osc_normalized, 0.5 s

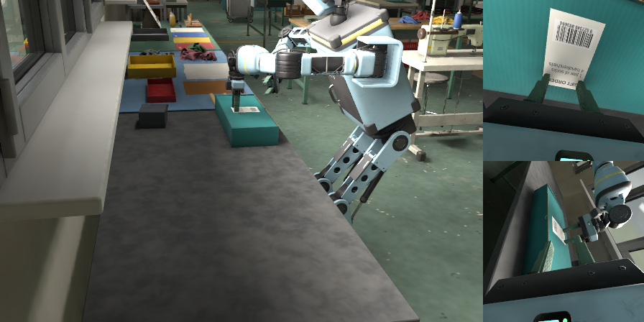R 379 -138 132, 49 86 -10, 19 0 98, 40. L 546 6 93, 4 0 -100, 1 100 0, 52. Base. Camera 893 1990 710, -17 -90 -40, -98 18 2

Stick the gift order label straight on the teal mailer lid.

[0.000, 0.000, 0.000, 0.000, 0.000, 0.000, 0.27, -0.142, 0.004, -0.023, 0.004, 0.005, 0.000, 0.05, 0.000, 0.000, 0.000]
